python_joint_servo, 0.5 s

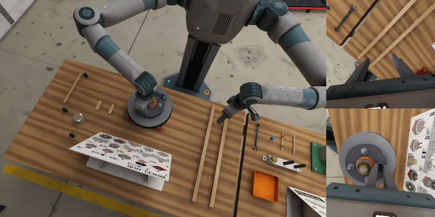R joints 95 40 -102 107 -89 81 166, 586 -198 162, 0 0 -100, 99 -17 0, 18. L joints 87 45 -89 122 88 -90 131, 506 199 179, 0 0 -100, 80 -60 0, 80. Torso joints 800. Base. Camera 932 -59 1044, -39 -6 -92, -29 95 6
right.servo_j([1.654, 0.694, -1.778, 1.866, -1.560, 1.405, 2.902])
right.gripper.move(0.018)
left.servo_j([1.525, 0.787, -1.561, 2.135, 1.528, -1.569, 2.279])
left.gripper.move(0.080)
torso.move(0.800)
base.move(0.000, 0.000, 0.000)

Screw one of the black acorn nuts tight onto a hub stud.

right.gripper.move(0.028)
left.servo_j([1.526, 0.787, -1.561, 2.137, 1.528, -1.569, 2.280])
